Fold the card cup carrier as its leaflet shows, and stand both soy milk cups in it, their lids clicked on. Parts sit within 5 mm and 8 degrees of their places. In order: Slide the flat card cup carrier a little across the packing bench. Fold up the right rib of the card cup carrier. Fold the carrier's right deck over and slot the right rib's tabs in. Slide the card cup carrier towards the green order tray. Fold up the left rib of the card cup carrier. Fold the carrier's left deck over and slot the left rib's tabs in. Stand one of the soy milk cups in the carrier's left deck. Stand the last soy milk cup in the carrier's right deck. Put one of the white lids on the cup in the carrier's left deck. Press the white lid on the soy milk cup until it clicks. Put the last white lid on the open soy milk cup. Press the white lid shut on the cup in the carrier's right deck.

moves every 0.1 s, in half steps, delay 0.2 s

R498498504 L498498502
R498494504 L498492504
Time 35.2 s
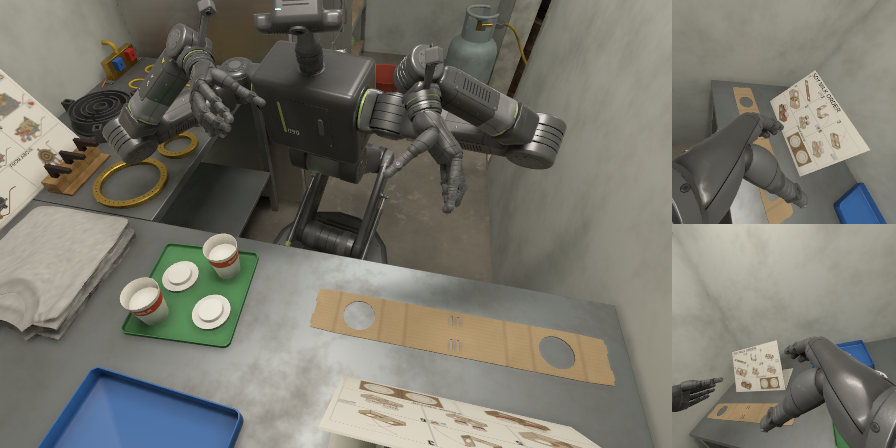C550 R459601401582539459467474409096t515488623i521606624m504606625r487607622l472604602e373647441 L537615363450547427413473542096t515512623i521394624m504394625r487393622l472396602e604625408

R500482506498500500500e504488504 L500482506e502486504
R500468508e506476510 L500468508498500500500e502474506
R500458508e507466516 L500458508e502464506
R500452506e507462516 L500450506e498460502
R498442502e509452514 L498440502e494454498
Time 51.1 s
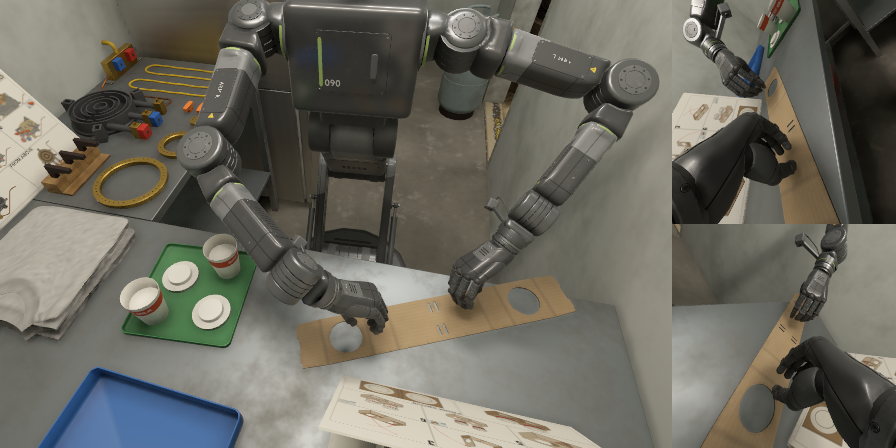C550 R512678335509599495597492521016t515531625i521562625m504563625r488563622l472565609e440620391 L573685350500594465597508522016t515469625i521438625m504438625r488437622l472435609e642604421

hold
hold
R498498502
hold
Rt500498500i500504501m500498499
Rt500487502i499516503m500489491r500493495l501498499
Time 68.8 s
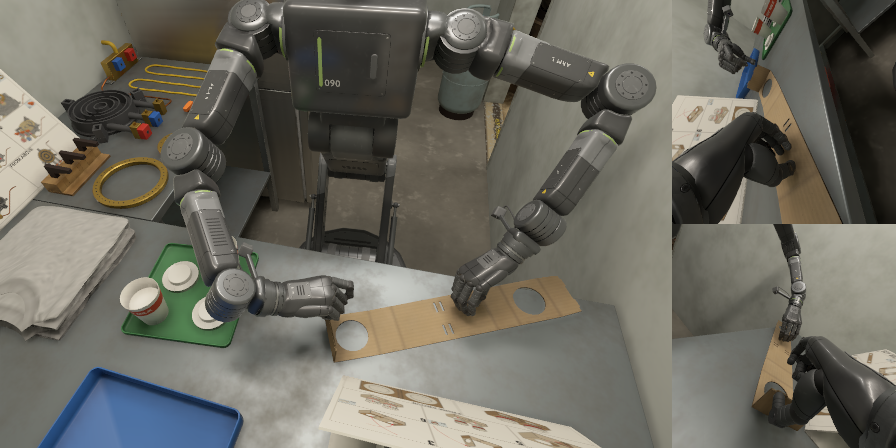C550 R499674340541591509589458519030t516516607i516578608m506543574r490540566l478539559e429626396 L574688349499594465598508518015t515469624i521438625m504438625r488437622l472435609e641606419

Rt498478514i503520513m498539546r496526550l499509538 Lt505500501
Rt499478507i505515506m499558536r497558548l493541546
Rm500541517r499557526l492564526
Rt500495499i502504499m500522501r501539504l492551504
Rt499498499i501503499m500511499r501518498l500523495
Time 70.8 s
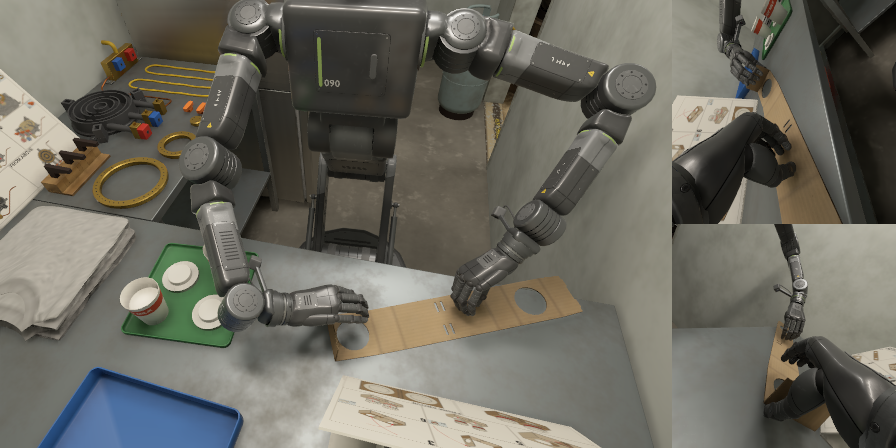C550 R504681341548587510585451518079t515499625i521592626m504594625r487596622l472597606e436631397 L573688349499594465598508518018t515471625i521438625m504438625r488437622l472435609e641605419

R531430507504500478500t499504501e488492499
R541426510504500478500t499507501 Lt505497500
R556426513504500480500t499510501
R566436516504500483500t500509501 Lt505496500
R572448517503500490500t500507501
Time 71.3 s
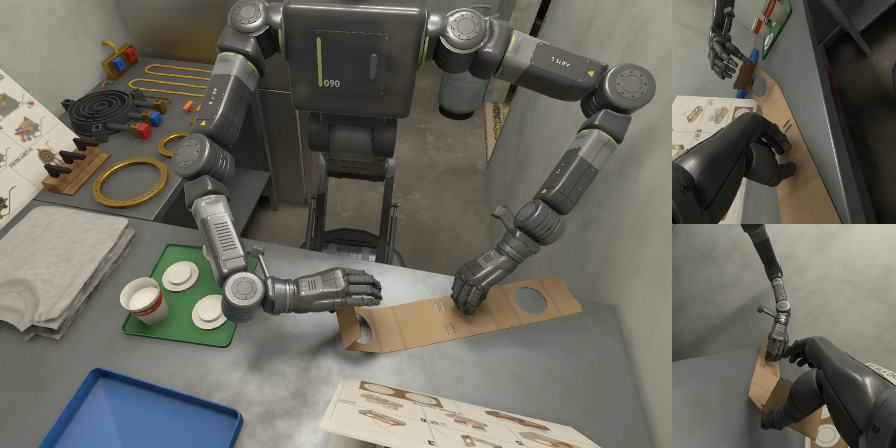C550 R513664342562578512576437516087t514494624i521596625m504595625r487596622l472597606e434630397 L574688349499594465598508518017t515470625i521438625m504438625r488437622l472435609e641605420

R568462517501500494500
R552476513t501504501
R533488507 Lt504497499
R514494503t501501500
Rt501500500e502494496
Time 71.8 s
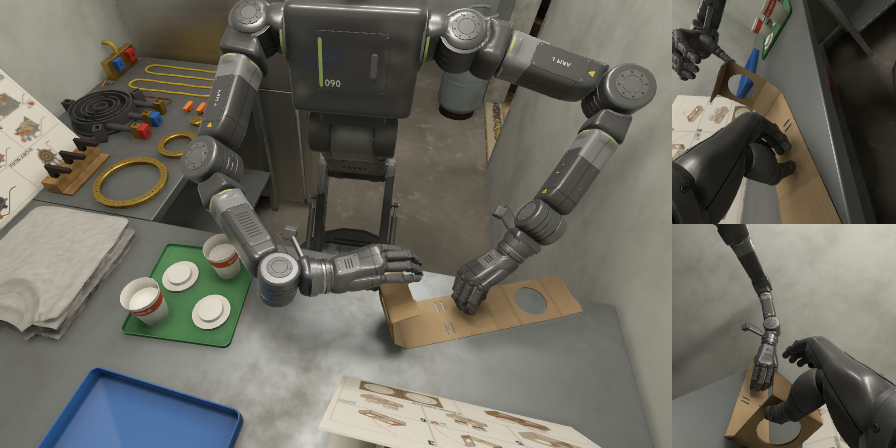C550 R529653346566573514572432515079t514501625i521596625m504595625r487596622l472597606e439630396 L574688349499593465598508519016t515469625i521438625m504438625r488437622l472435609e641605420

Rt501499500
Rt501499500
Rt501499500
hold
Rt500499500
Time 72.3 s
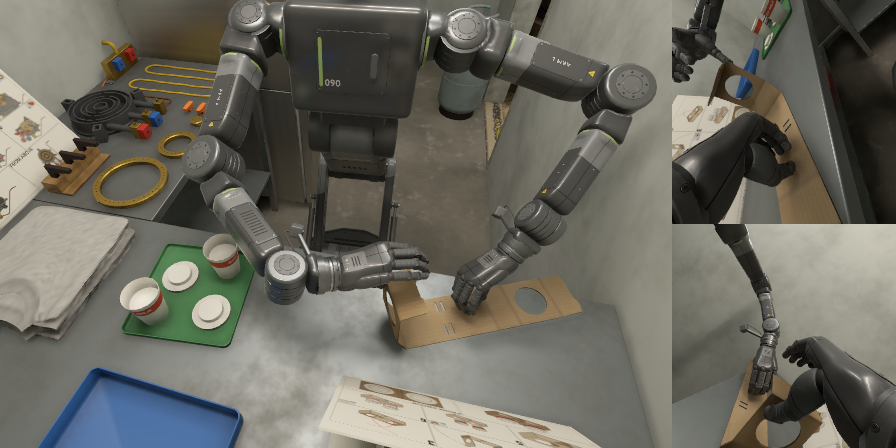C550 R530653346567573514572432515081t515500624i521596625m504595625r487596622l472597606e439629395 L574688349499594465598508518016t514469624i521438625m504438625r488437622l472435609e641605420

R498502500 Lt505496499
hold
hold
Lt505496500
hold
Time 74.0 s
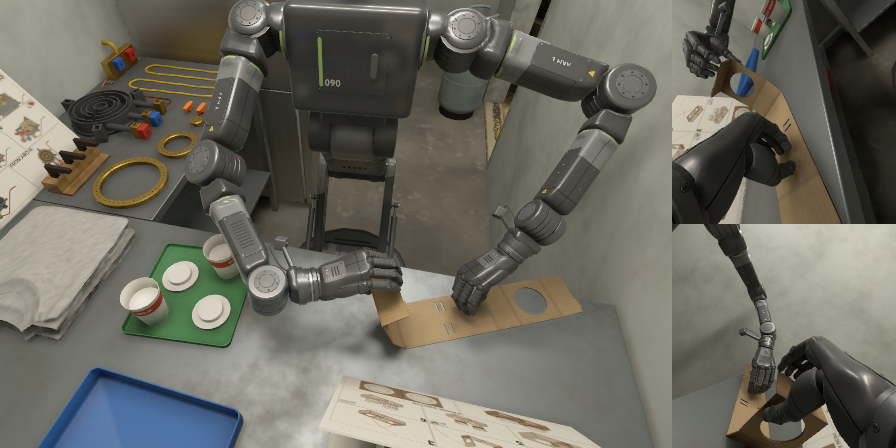C550 R524657345575564515563424513055t515499625i521569625m504570625r487567622l472571609e438635398 L574688349499594465598508518015t515469624i521438625m504438625r488437622l472435609e641605420

hold
R502498500500500502500i500498500m500498500
R506498501499500506500t500505499i500496499m500496499r500496500l500496500
R519498506496500517500t500506499i500495499m500495499r500496500l500495500
R531500509495500529500t500506500i500494500m500495500r500495500l501495500
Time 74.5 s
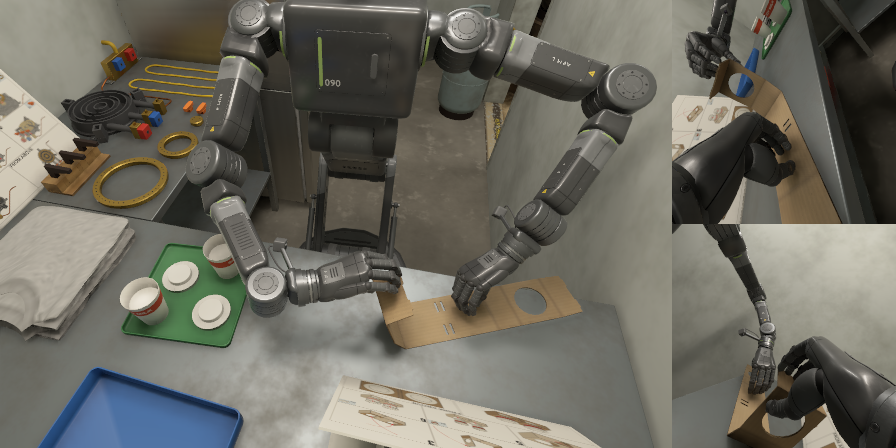C550 R524657345574565515564424513045t515508625i521567625m504569625r487565622l472568609e438634398 L574688349499594465598508518015t515468624i521438625m504438625r488437622l472435609e641605420

R541504510493500535500t500507500i500494500m500495500r500495500l501495500e506462475
R545508510492500537500t501507500i500494500m500495500r500495500l500495500e513454473
R543514510492500537500t501507499i500494499m500494500r500494499l500495500e521456474
R541518508493500535500t500507499i500493499m500494500r501497499l500495500e530458477
R539522508494500537500t500506499i500494499m500495500r501497499l500495500
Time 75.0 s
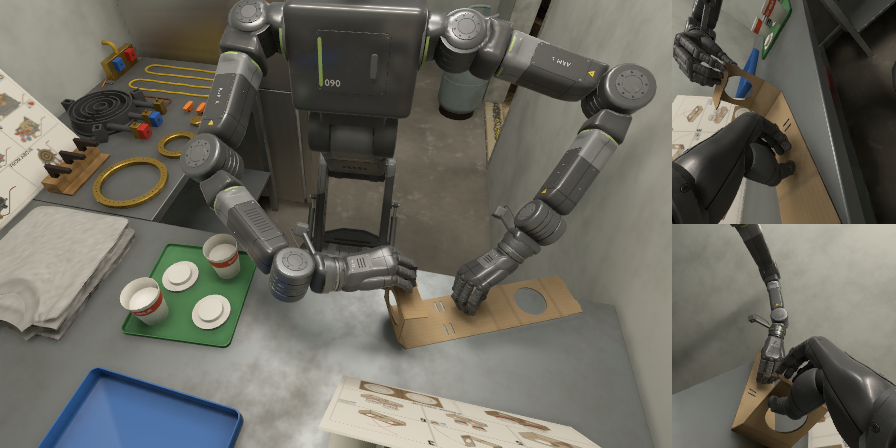C550 R533659347553584511583446517030t515516624i521560625m504561625r487559622l472559609e440624393 L574688349499594465598508518015t515468624i521438625m504438625r488437622l472435609e641605419

R535526509492500537500t500505500i500494500m500496500r501497499l500496500
R529532507492500537500t500505500i499495499m500496499r500499500l501498499
R525540506494500537500t500506500i499496499r500499500l501497499
R519546504493500535500t501506500l502495498
R515550505493502531500t501507500i500497499l502494498
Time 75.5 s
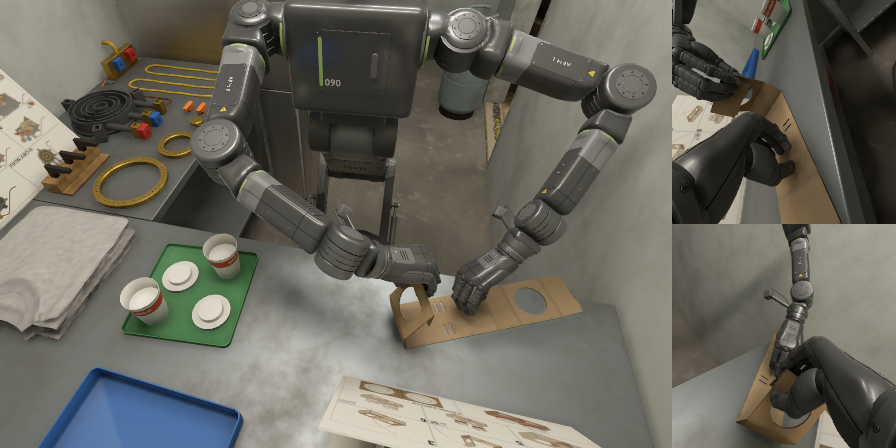C550 R541665349520598505596479520018t515521623i521553625m504554624r488555622l472557610e452613387 L574688349499593464598508518015t514468624i521438625m504438625r488437622l472435609e641605419

R510546503494502521500t501509499r500499499 Lt505497500
R506534501497500510500t500509499i501500500m500501500r500499500l502495498e526514503
R502518500498500502500t501514499i500497500m500497500l501497499e511518505 Lt505498500
R498508500t500516499i500494499m500496500
Rt500517498m500495499
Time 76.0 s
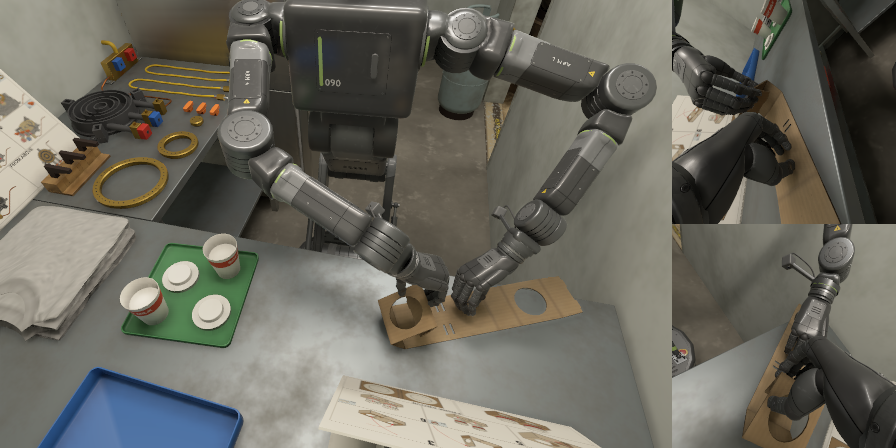C550 R543675349497600500598503521027t516513624i521554625m504555625r488556622l472556609e462611387 L574688350499593465598508518014t515467624i521438625m504438625r488437622l472435609e641605419

Rt500520497i499491497m500494498r500497499 Lt504499500
Rt500517498i499492498
Rt500516498i499494498m500496498r500498499 Lt504499500
R496498500503500492500t500510500i500504501m500506501r500506501l499506501 Lt504500500
R492492499505500487500t500497500i501522502m499525502r499520502l497522503
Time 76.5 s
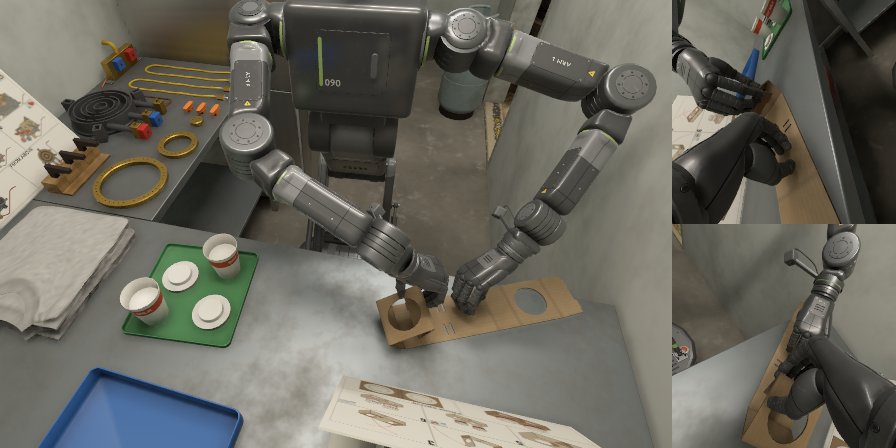C550 R543675349497600499598503520025t515513625i521553626m504553626r487555622l472555609e461612387 L574688350499593465598508518014t515467624i521438625m504438625r488437622l472435609e641605419

R482480498506500477500t500486500i502540500m499534501r498536500l498532500
R469468495507500467500t500482499i500531498m501533498r501528499l500527497
R457464492508500463500t500484499i499520497 Lt504501500
R453464491508500461500t500491498r501509498l502511496
R451470491508500461500t500495499
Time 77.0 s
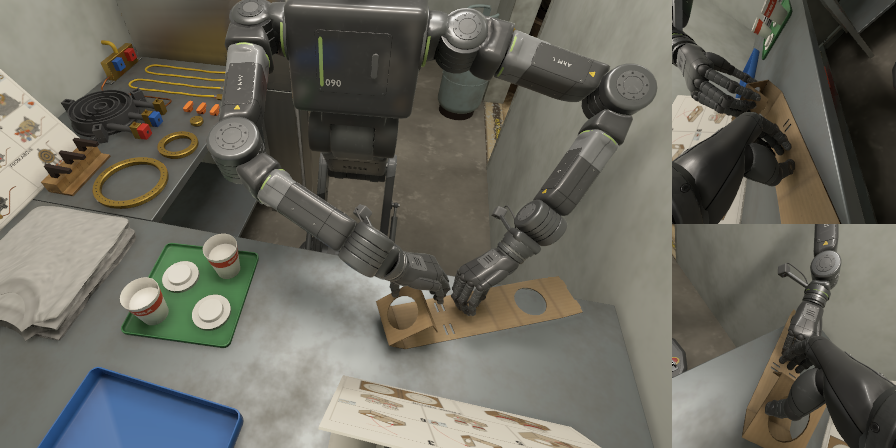C550 R540670348514599503597485520076t515500625i522590626m503591626r487589623l470589610e449617388 L574689350499594465598508518014t515467624i521438625m504438625r488437622l472435609e641605419

R445474489508500461500t500502500l501504498 Lt504501501
R443480490508500463500t500504501r500501500
R447486489507500467500e468530521
R461492494506500475500
R478494496505500485500t500501500
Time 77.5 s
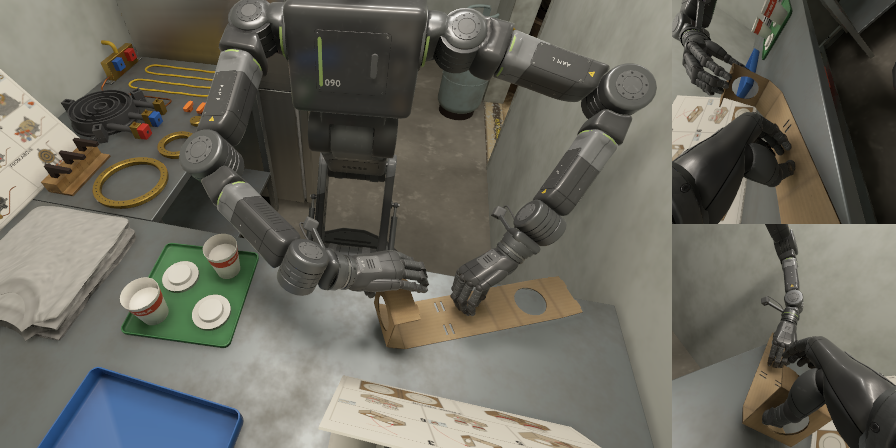C550 R527663346547588510586452518084t515497624i521595625m504595625r487596621l472596606e437627394 L574688349499594465598508518015t515468624i521438625m504438625r488437622l472435609e641606419

R490496499l500499500
hold
R498500500500500500500l500501500
hold
R498498500
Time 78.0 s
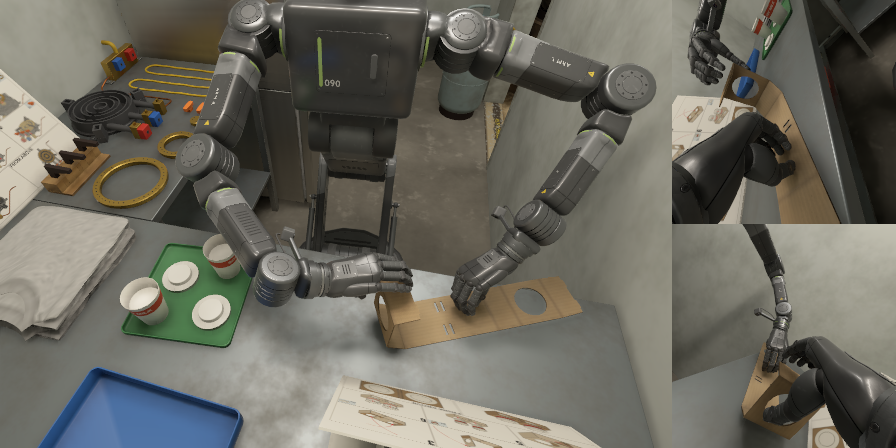C550 R523662345555583511581444517082t515498624i521595625m504595625r487596622l472595606e436629396 L574688349499594465598508518015t515468624i521438625m504438625r488437622l472435609e641606419

R484498498501500494500
R463500492503500488500
R436510484504502480500
R420520482505502473500 Lt504502501
R430544485506500475500
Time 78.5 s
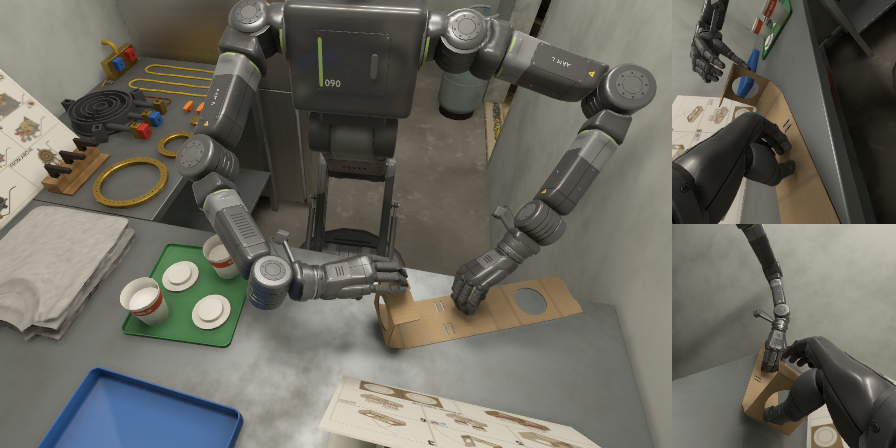C550 R518662344560579512578439516082t515498624i521595625m504596625r487596622l472597606e434631397 L574688349499594465598508518015t515468624i521438625m504438625r488437622l472435609e641606419

R461564492504500481500
R504568502503500490500 L498508502
R539558510500498496500
R564540514 Lt503501500
R576524517500500502500
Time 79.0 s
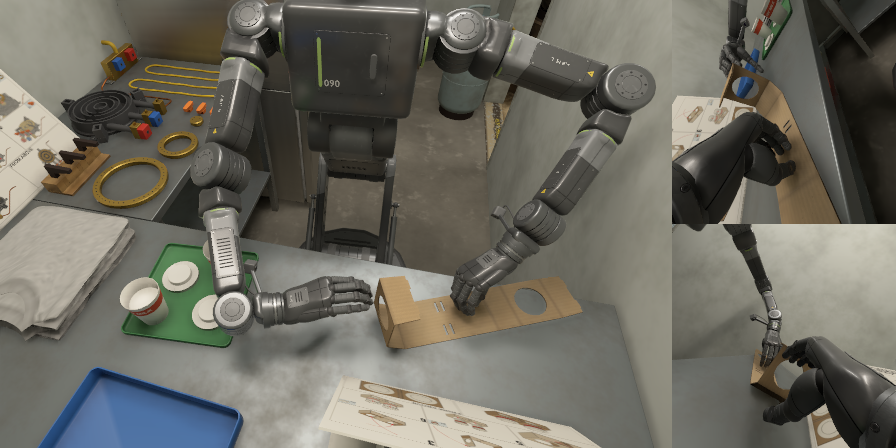C550 R509675342573567514566426512082t515498624i521595625m504596625r487596622l472597606e446636398 L573688349499594465598508518015t515468625i521438625m504438625r488437622l472435609e641606419

R574504515500502500500e520510504
R566490514500500496500e514502501
R551478509500500500500 Lt503502501
R539472508499500506500i499500500 Lt503502501
R533474509496500519500
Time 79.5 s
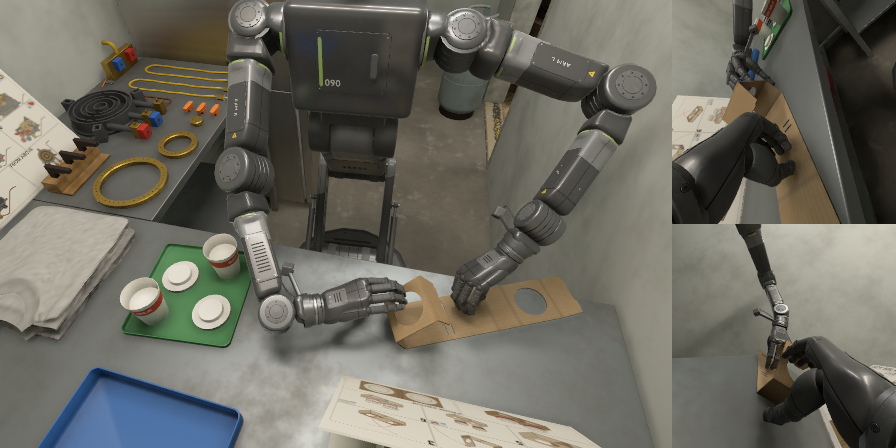C550 R528678346574566515565425513082t515498624i521595625m504595625r487596622l472597606e452638398 L573688349499594465598508518015t515468624i521438625m504438625r488437622l472435609e641606419

R529484507493500533500
R527492505492500539500
R525498506492500537500i501500500
R520500504493500529500
R512500503496500520500
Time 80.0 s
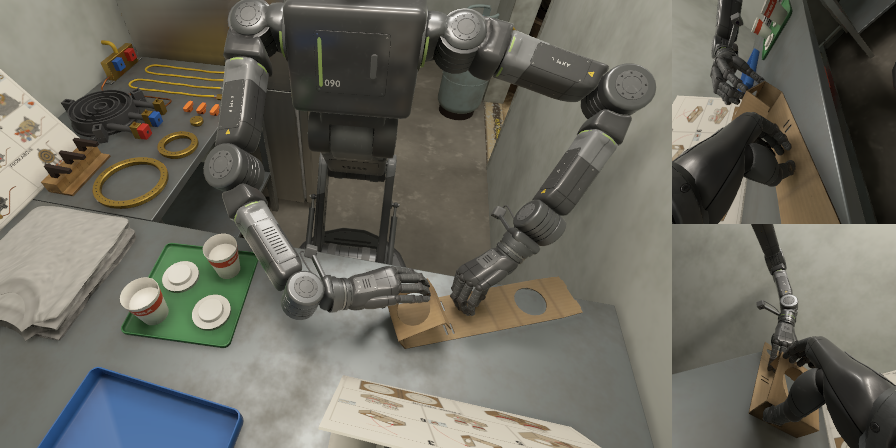C550 R536675347555583511581444516083t515498624i520595625m504595625r487596622l472597606e447632395 L573688349499594465598508518015t515468624i521438625m504438625r488437622l472435609e641606419

hold
R500498500 Lt503503501
R500498500500500500500t500502500
hold
Rt500502501m499501500
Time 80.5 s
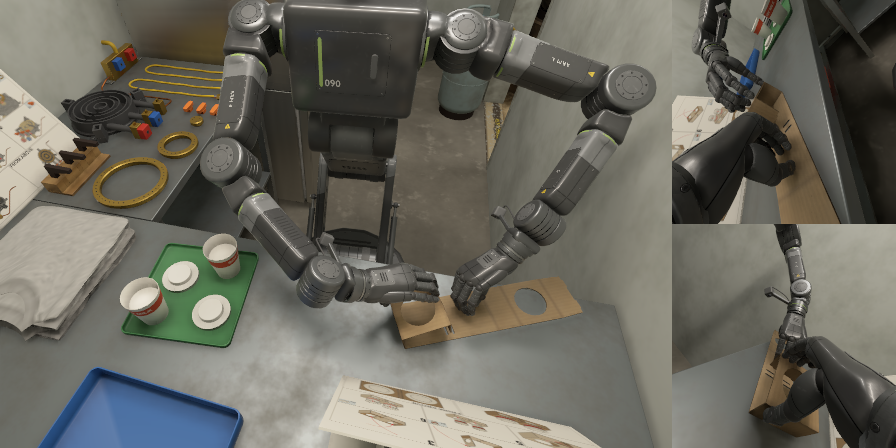C550 R538675348544589509588455517083t515497624i521595625m504595625r487596622l472597606e448629394 L573688349499594465598508518015t515468624i521438625m504438625r488437622l472435609e641606419

R500500500498500502500
R502500502499500506500
R504500502499500510500
R508502501497500512500t500503500i500498500m500499500r500496500l500496502e507478489
R508502503495500515500t500507501i499496501m501498500r500494500l500495502
R508502503498500516500t500512501i499494501m501496500
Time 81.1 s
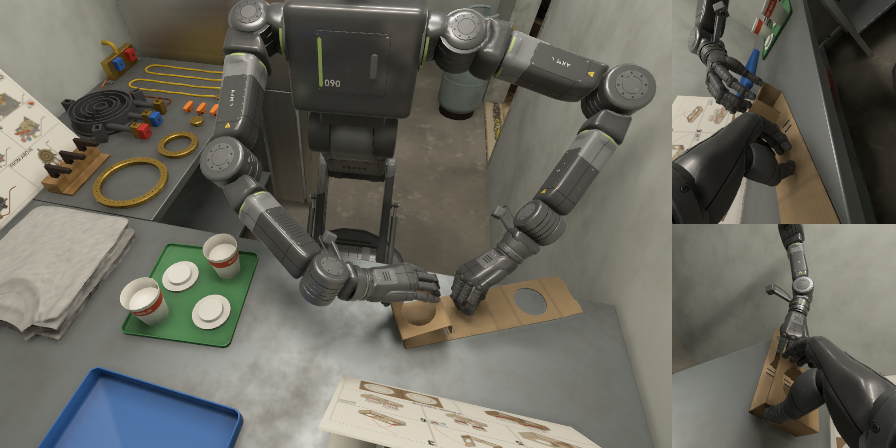C550 R538676348539592508590460518083t515498625i521595625m503596625r487596622l472597606e449627392 L573688349499594465598508518015t515468624i521438625m504438625r488437622l472435609e641606419

R508502503498500516500t500509501m500497500
R510502501497500514500i500498500m500498500r500499500l500499500
R506500501497500510500t500502500r500498500l500498501
R502500502499500506500t500500499i500501499
Rt500499499
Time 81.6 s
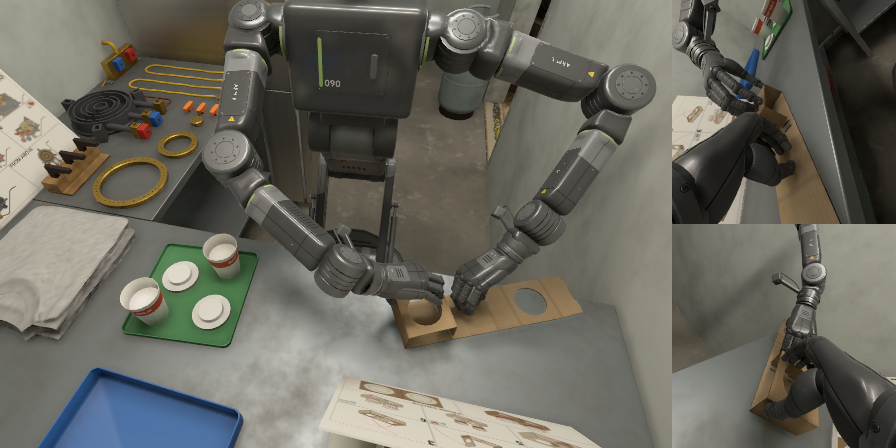C550 R541677348526596506595473519072t515504625i521590626m504593625r487590622l473591608e452622390 L573688349499594465598508518015t515468624i521438625m504438625r488437622l472435609e641606419

R500500500500500502500r500498500l500498500
Rt500498500i500502500m500502500r500503500l500500499
Rt500497500i500504500r500508500l500507497
hold
R496498500500500498500t500498500
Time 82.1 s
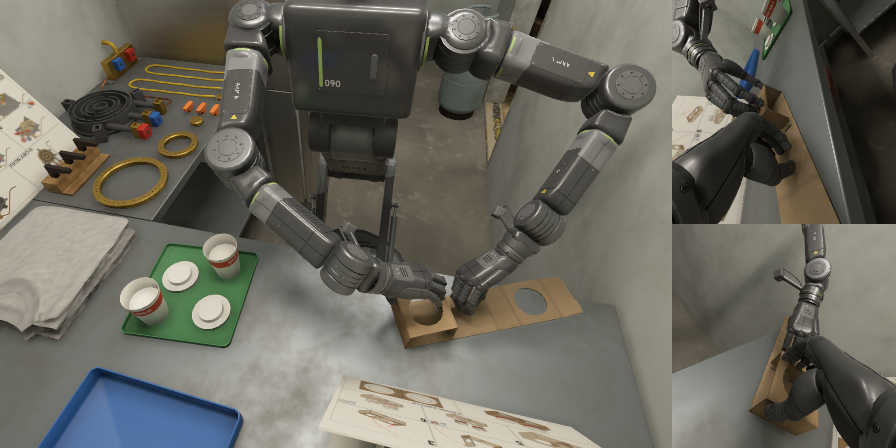C550 R541677348523597505595476519076t515502625i521592625m504593625r487590622l473589608e452621390 L573688349499594465598508518015t515468624i521438625m504438625r488437622l472435609e641606419

R494498501501500494500
R492498499503500490500t500498500i500501500m500501500l500499501
R490496497503500486500
R486496497503500486500m500502500l500501500
R486496497502500484500
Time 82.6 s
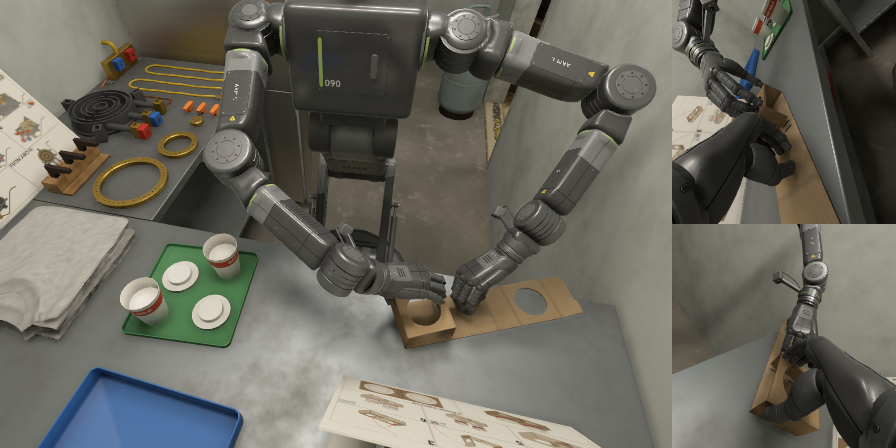C550 R540677348529596506594471519081t515499625i521595625m504595625r487596622l473596607e450624391 L573688349499594465598508518015t515468624i521438625m504438625r488437622l472435609e641606419

R488498497502500484500 Lt502504501
R488498499505500485500
R488496499505500485500m500500501
R488496497502500484500
R490498497501500488500
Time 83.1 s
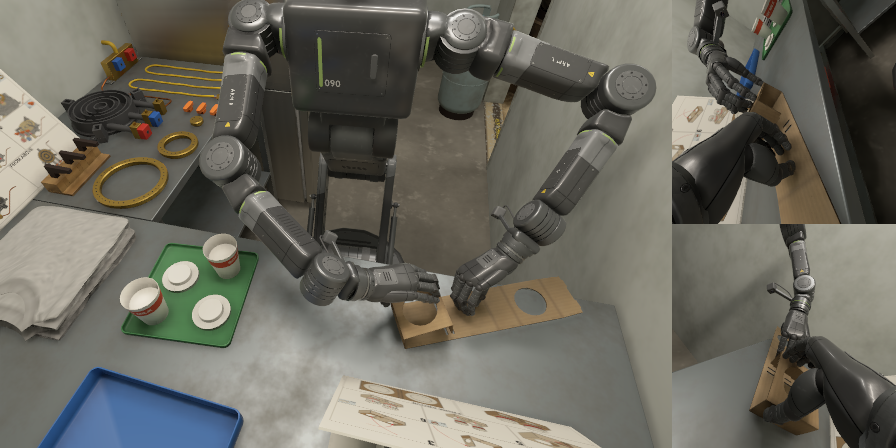C550 R537676347542590509589457518083t515498624i521595625m504596625r487596622l473596606e448629393 L573688350499594465598508518015t515468624i521438625m504438625r488437622l472435609e641606419

R494498499501500494500m500499500
R498498500502500498500
Rm500498500 Lt503503501
hold
hold
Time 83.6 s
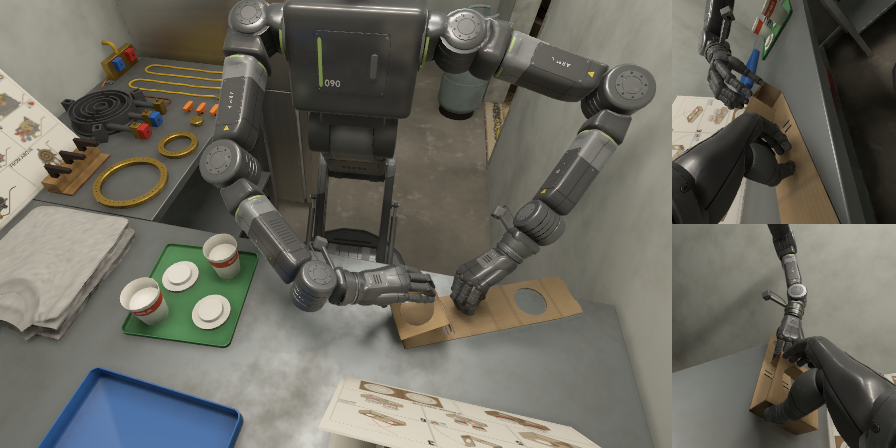C550 R536675347549587510585450517083t515498624i521595625m504596626r487596622l473596606e447631395 L573688350499594465598508518016t515469624i521438625m504438625r488437622l472435609e641606419

R500500502498500502500
R502500502499500506500m500499499
R506502501497500512500
R508502501496500519500
R510502503496500520500e509470485
R510502503496500519500e511470485
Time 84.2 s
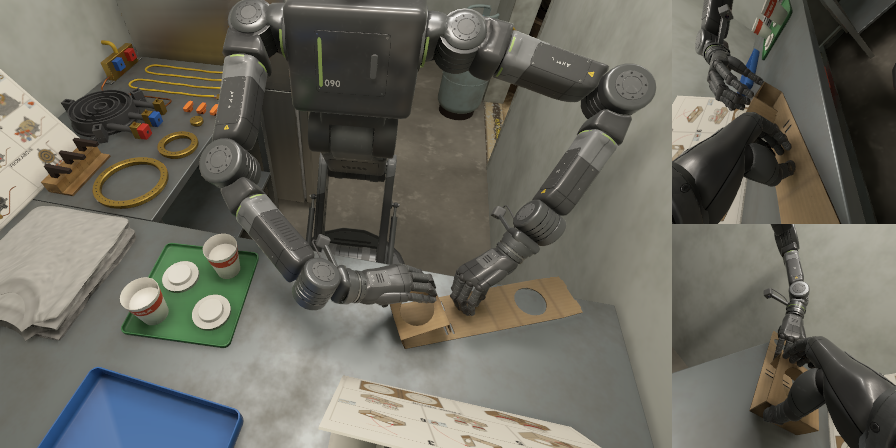C550 R537676347543590509588456518082t515498624i521595625m504595625r487596622l473596606e448629393 L573688350499594465598508518015t515469624i521438625m504438625r488437622l472435609e641606419

R510502503496500519500
R508502501498500518500m500500501
R508500501497500514500
R506500501497500510500m500501501
hold
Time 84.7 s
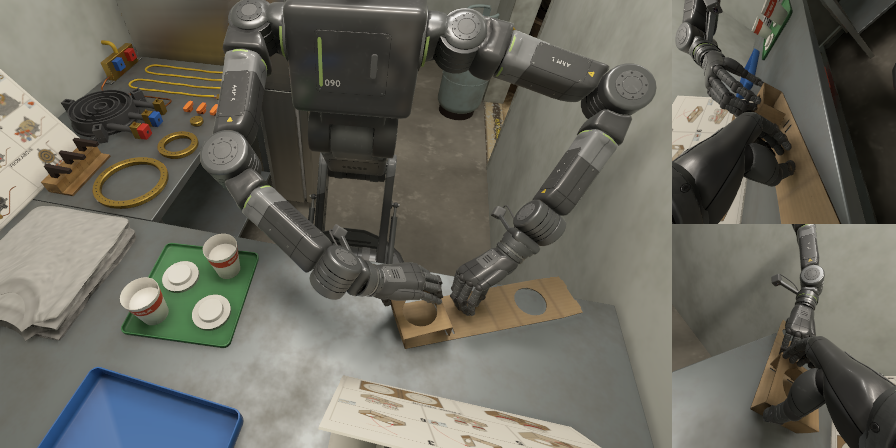C550 R539677348527596506594472519082t515498624i521595625m504595625r487596622l473596606e451622390 L573688350499594465598508518015t515468624i521438625m504438625r488437622l472435609e641606419

hold
hold
R498498500502500496500
R496498500503500492500m500500499
R494496501503500488500
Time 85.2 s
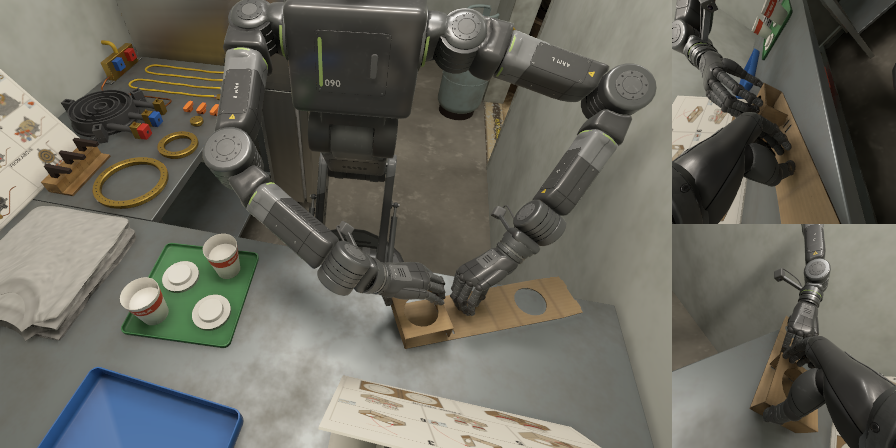C550 R540677348524597505595475519082t515498624i521595625m504596626r487596622l473596606e451622390 L573688350499594465598508518015t515468624i521438625m504438625r488437622l472435609e641606419

R492496499502500484500
R492496499504500481500
R492496499504500481500
R494496501503500486500t501501500
R496496500501500492500
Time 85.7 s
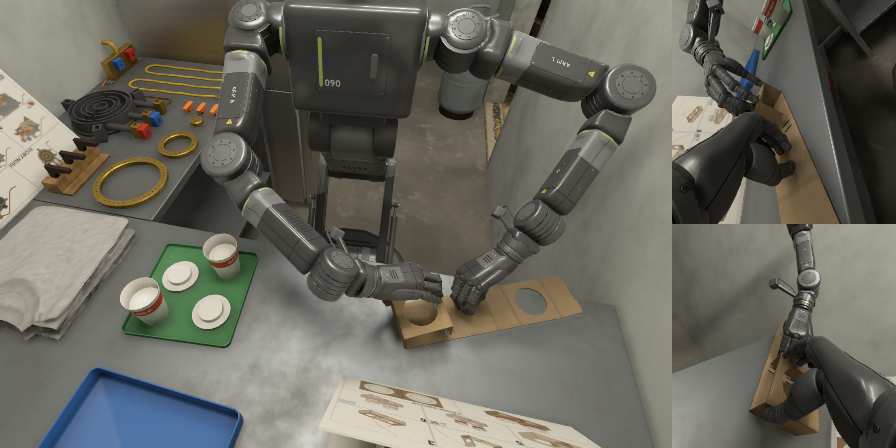C550 R539676348537593508591462518083t515498624i521595625m504596625r487596622l473596606e449627392 L573688350499594465598508518015t515469624i521438625m504438625r488437622l472435609e641606419

R498498500502500496500
Rm500499501
R500498500
hold
hold
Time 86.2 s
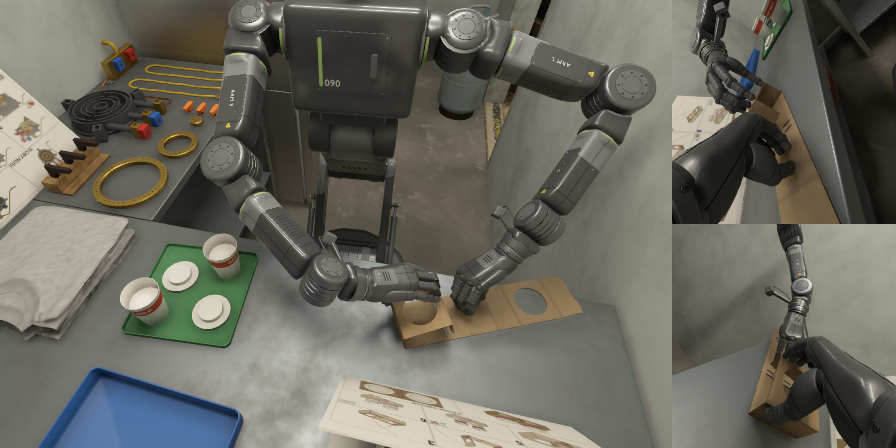C550 R539675348542590509588457518083t515498624i521595625m504595626r487596622l473596606e448629393 L573688350499594465598508518015t515469624i521438625m504438625r488437622l472435609e641606419

hold
R500500500498500504500t500502500
R502500502499500508500
R506502501497500512500
R508502503497500514500
R510504503496500519500m500500499
R508504501496500519500
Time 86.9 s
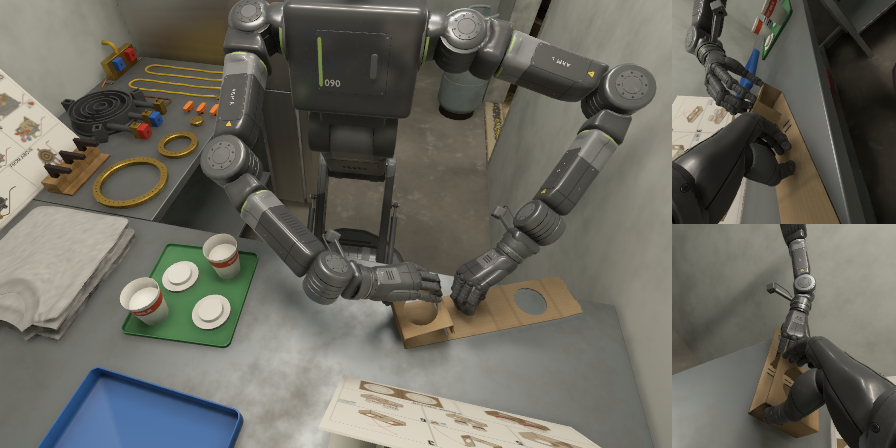C550 R539676348536593507591463518082t515498624i521595625m504595626r487596622l473596606e450626392 L573688350499594465598508518015t515469624i521438625m504438625r488437622l472435609e641606419

R506502501497500512500e511476491
R502500500499500508500
R500500500498500504500
hold
Rt500501501
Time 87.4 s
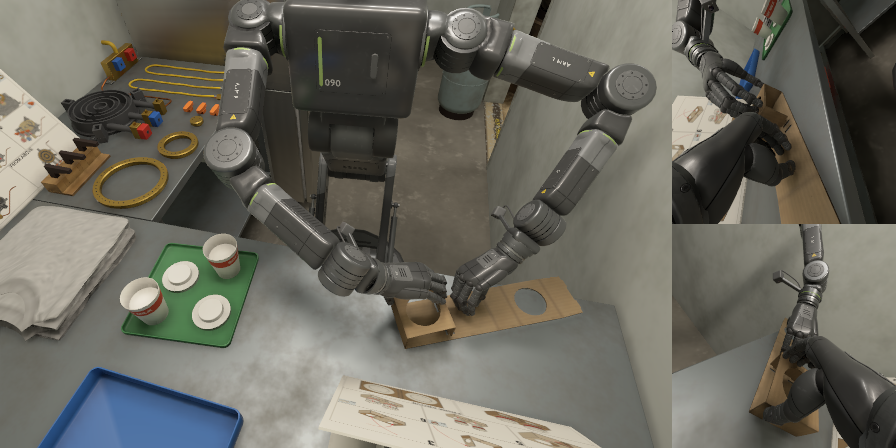C550 R541677348525597505595475519082t515498624i521595625m504595625r487596622l473596606e452621390 L573688350499594465598508518015t515468624i521438625m504438625r488437622l472435609e641605419

Rm500500501
hold
R500500502500500504500
R502502502499500508500
R504504502497500510500
R504506502497500512500t500500499
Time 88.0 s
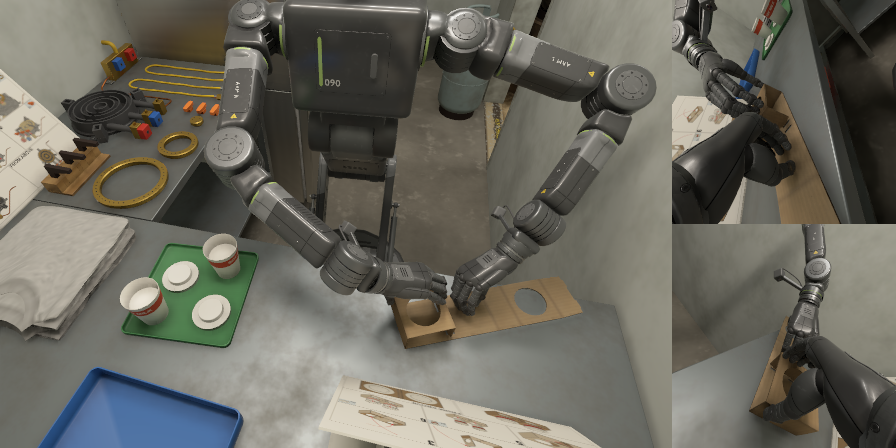C550 R541677348522598505596478519082t515499625i521595625m504596626r487596622l473596606e453620389 L573688350499594465598508518015t515469624i521438625m504438625r488437622l472435609e641605419

R500514500
R496520500500500504500
R494526501
R494530501500500504500
R496530500m500498502
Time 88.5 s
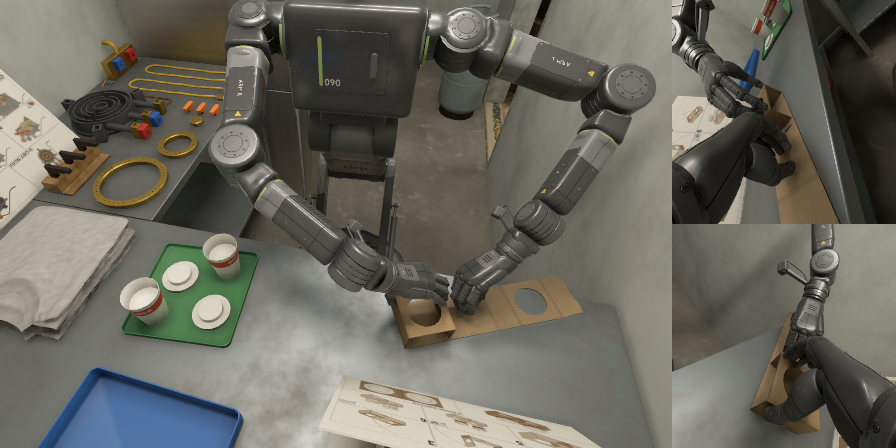C550 R541679348518598503596482519083t515499624i521596625m504597624r487596622l473596606e455620389 L573688350499593465598508518016t514469625i521438625m504438625r488437622l472435609e641606419

R496528500m500497502
R496520500i500499500 Lt504502500
R496512500m499496503
R496500500i500498500m499495503
R496490500m499495503 Lt504502501
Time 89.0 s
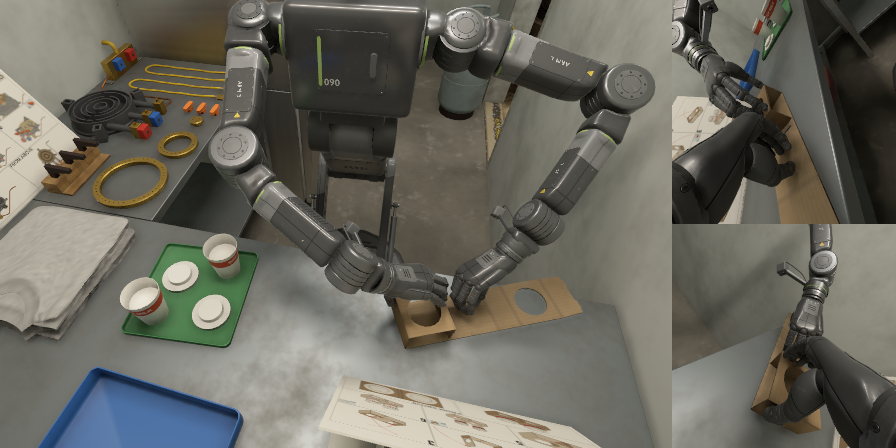C550 R541679348519598503596481519083t515499624i521596625m505598624r487596622l473596606e454620389 L573689350499593465598508518016t514469624i521438625m504438625r488437622l472435609e641606419

R496486500
R496486500i500501500m500496501
Rm500501499
R498496500m500502498
Rm500503498
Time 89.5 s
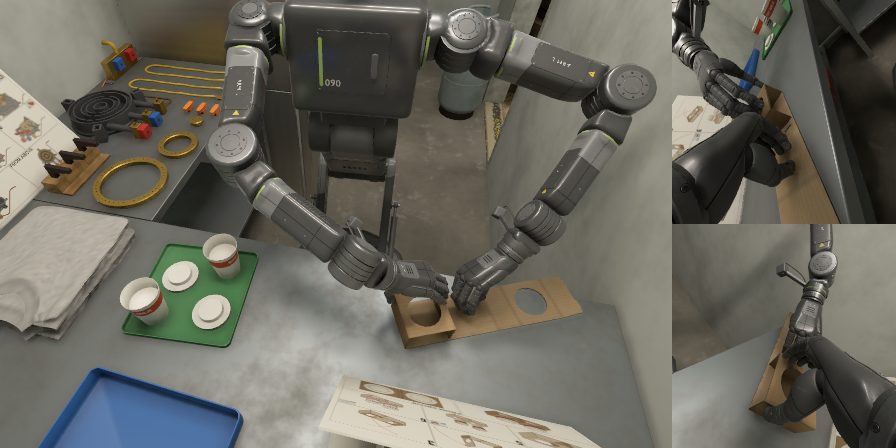C550 R541676348516599503597484519080t515499624i521596625m504593627r487596622l473596606e454618389 L574688350499594465598508518015t515468624i521438625m504438625r488437622l472435609e641606419

hold
R498498500t500505500i500496500m500497500r500497500l500497501
R496496500t500510500i500490500m500491500r500491500l500492503
R494494501t500514500i500487500m500488500r500488500l500488502
R492490499t500513500i500487500m500488500r500488500l499488501
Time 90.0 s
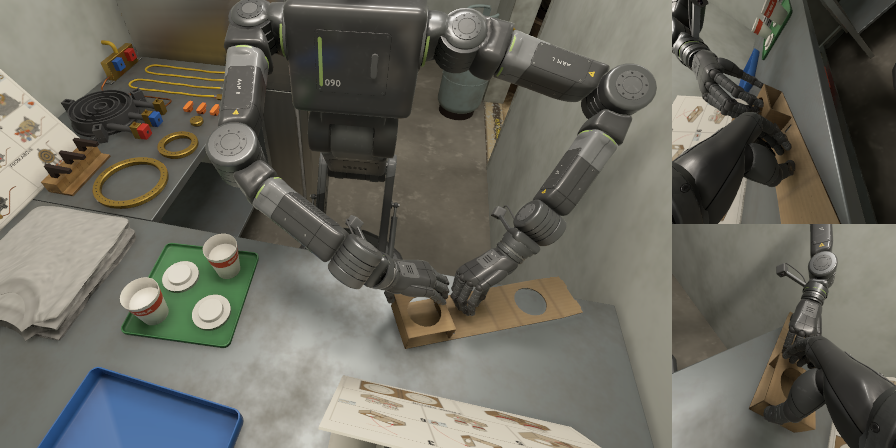C550 R541676348516599503597484519073t515503624i521591625m504591625r487592622l473591609e454618388 L574688349499594465598508518015t515468624i521438625m504438625r488437622l472435609e641606419

R490482499t500498500i500487500m500488500r500488500l499491499 L498502502
R490474497i500488500m500488500r500488500l499491499 L498490502
R488466497t500493500i500488500m500488500r500488500l500489500e485476493 L500478502
R488462501498500500500i500489500m500488500r500488500l500488500 L504472504t501501501
R490462503496500500500t500507500i500499500m500501500r500495500l500496500 L511476505t498499500
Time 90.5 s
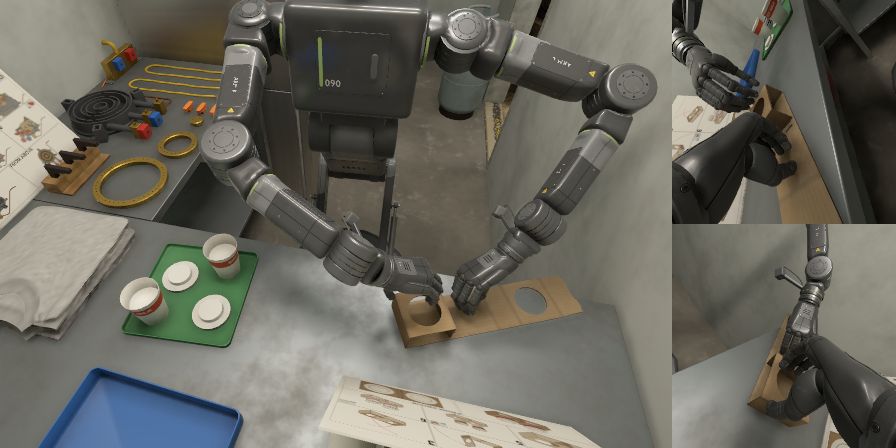C550 R539671347516599504597484519050t515506624i521570625m504571625r487572622l472573609e450615388 L574687349499594465598508518017t518470625i521438625m504438625r488437622l472435609e642605420

R494472505494500499500t501521499i500496499m500500499r500497500l500498500 L519482504t497498499
R498486504490502499500t500505500i500497500m500496500r500497500l500498500 L523490506t498498499
R500498504486502501500t500504500m500496500 L525496506
R503504506484502500500t499505500m500496500 L525496506
R503508506484502500500t500513500m500498500r500499500 L524494504
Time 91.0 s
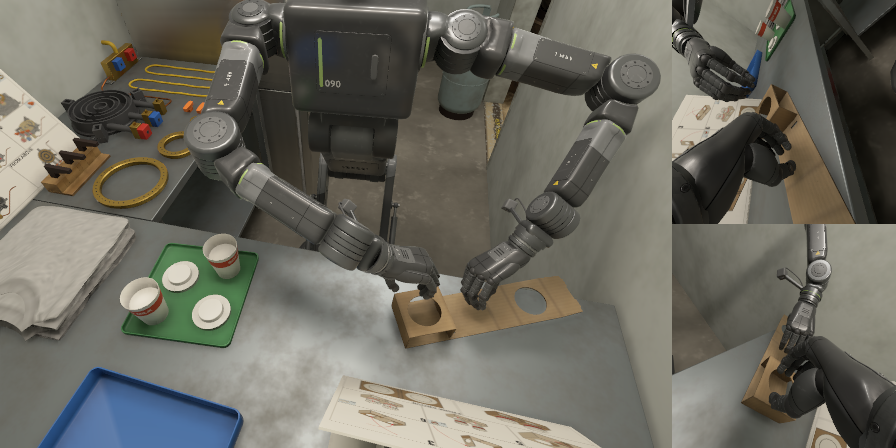C550 R538665347515599496597486520033t515516624i521563625m504565625r487564622l472565609e446610387 L579683350498594465598508518016t515469624i521438625m504438625r488437622l472435609e643602424

R503508508484502500500m501500500 L525494506
R505508508482502500500t501513497i500492498m500496499 L525496506
R505508508482502500500t500501500i500499500m500499500 L525496506498500500500
R505508506484502500500t500501500i501500500e496484498 L525494506498498500500
R503508506484502500500t501512497i500496498m500498499e500482496 L525494506
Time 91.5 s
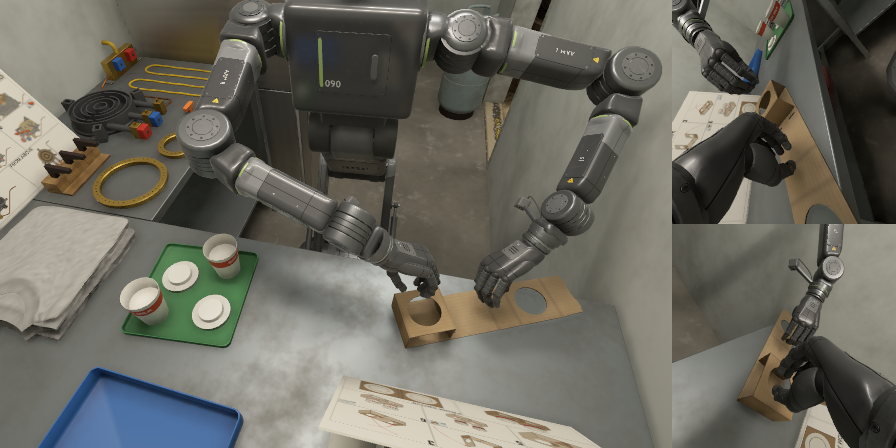C550 R539668348515597480597489520013t516532623i521558624m504561625r487563622l472565609e442609387 L586683351498594465598509518016t515469624i521438625m504438625r488437622l472435609e645600428

R503506506486502499500t500500501i500502501m500500501e498488498 L524496504
R503506506488502499500t500501500i500501500m500499500 L522496504
R500502504t499494502i500505501m500501501 L517496504
R498500504496500500500m500501500 L510496503
R498498502i500502501
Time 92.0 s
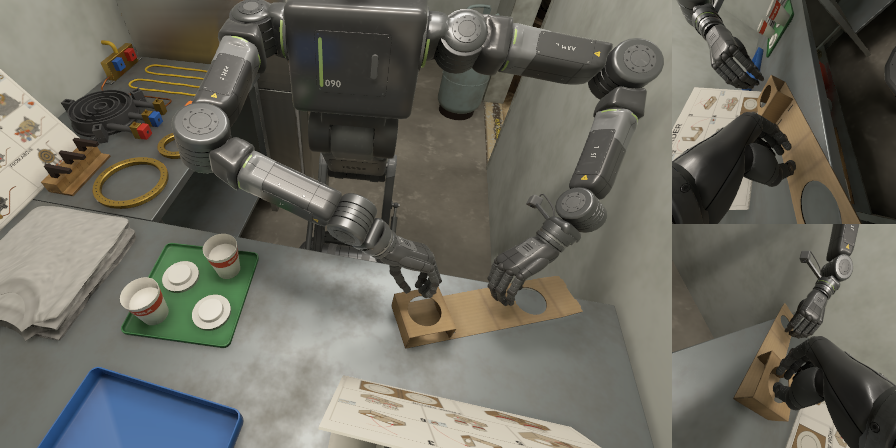C550 R540670349515594469598491519012t515534624i521560625m504561625r487563622l472565609e441606387 L593682352498593464598509519016t515469624i521438625m504438625r488437622l472435609e646598431

hold
L498498502
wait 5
R498496504
hold
R498498502
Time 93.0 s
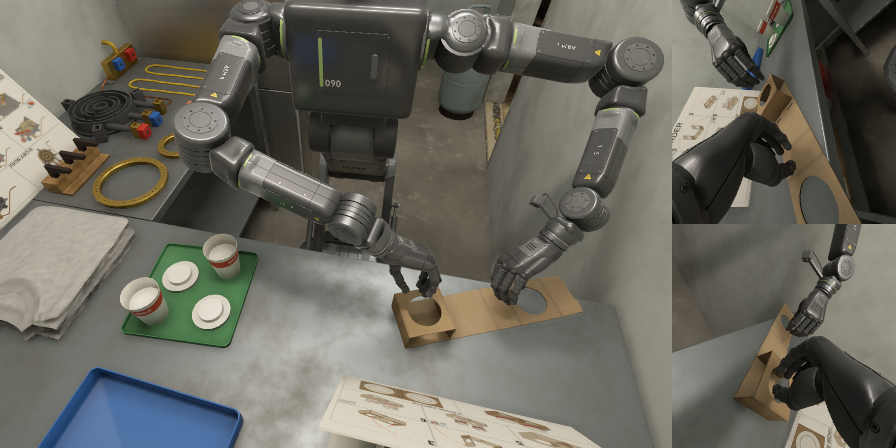C550 R540670349515594468598491519016t515531624i521562626m504562625r487563622l472565609e441606387 L593682352498593464598509519016t515469624i521438625m504438625r488437622l472435609e646598431

hold
R500502500 L498500502
R500506502 L498508502
R500512502 L498516502
R500518502 L498522502
R498522502 L498524502502500500500
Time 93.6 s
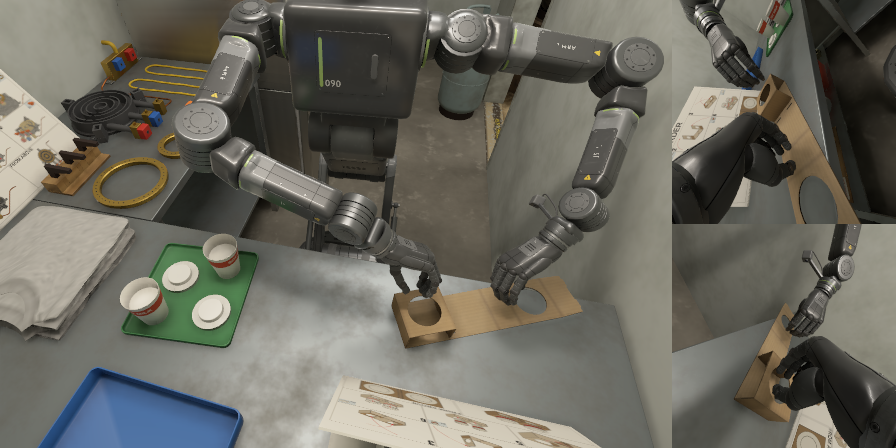C550 R540671349515594468598491519016t515531624i521562626m504562625r487563622l472565609e442607387 L594683352499593464598509519016t515469624i521438625m504438625r488437622l472435609e646599430

R498520502 L498520502
R498512500 L498512502
R498506502 L498506502
R492506501 L494504501
R484506500 L484504500
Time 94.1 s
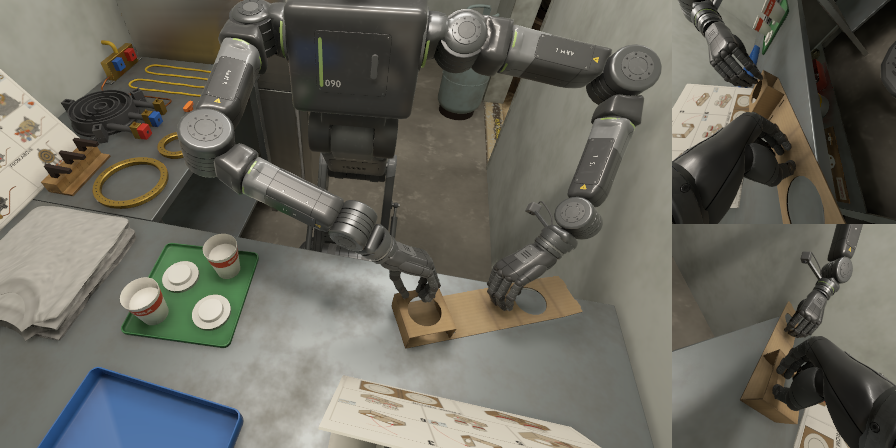C550 R541675349515594468598491519016t515532624i521562626m504562625r487563622l472565609e442610387 L594688352499594465598509519015t515468624i521438625m504438625r488437622l472435609e645601429

R474506499 L474502499
R462506500t502498501 L462502500500502500500
R452506501i500498499e465496508 L452502499t503499500
R446506501 L446502499t504498500
R442506500500502502500t502496501i500498499 L442502500
